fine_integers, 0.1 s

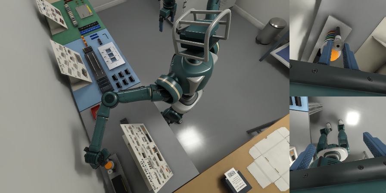R 324 -139 1352, 0 0 -100, 0 -100 0, 110. L 106 738 1030, 0 0 -100, -8 -100 0, 24. Base. Camera -145 578 2004, 32 -31 -90, -75 -66 -5
32362,-13851,135195,-31402,3,-13,11000,10566,73796,103049,-31380,1218,12,2424,0,0,0

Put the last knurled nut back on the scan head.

32367,-13857,135169,-31401,7,-7,11000,10694,73613,102949,-30034,9166,7,1871,1,-5,0
